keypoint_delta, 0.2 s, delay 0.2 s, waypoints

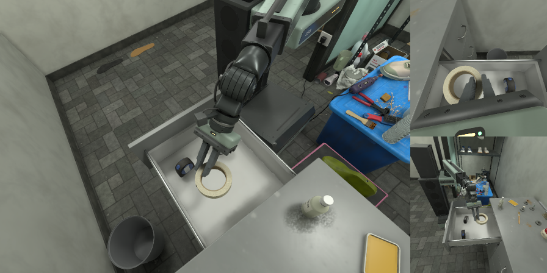R -60 535 207, -40 79 -47, -76 0 65, 19. Camera 1351, -8 86 51, 100 10 0

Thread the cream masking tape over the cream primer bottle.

R500449499487502514514502490
